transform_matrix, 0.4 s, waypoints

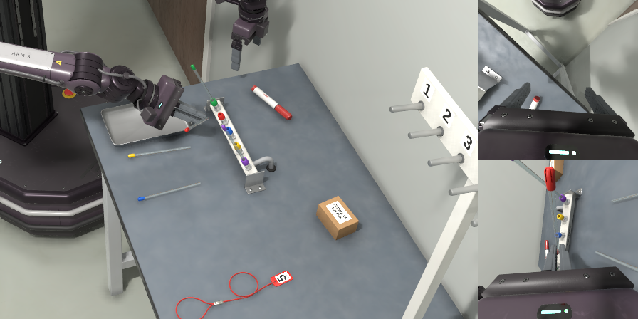R 639 -234 98, 75 46 -48, -19 -54 -82, 5. L 610 68 63, 0 0 -100, 0 100 0, 110. Camera 1219 -1392 1409, -25 62 -74, 88 46 9
right matrix: 0.636 -0.187 0.749 0.639 -0.702 -0.544 0.460 -0.234 0.322 -0.818 -0.477 0.098; gripper: 0.005
left matrix: -1.000 0.000 -0.002 0.610 0.000 1.000 0.002 0.068 0.002 0.002 -1.000 0.063; gripper: 0.110

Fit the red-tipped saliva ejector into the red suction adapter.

right matrix: 0.553 0.146 0.820 0.637 -0.449 -0.777 0.441 -0.210 0.702 -0.612 -0.364 0.108; gripper: 0.000
left matrix: -1.000 -0.001 -0.003 0.610 -0.001 1.000 0.002 0.069 0.003 0.002 -1.000 0.063
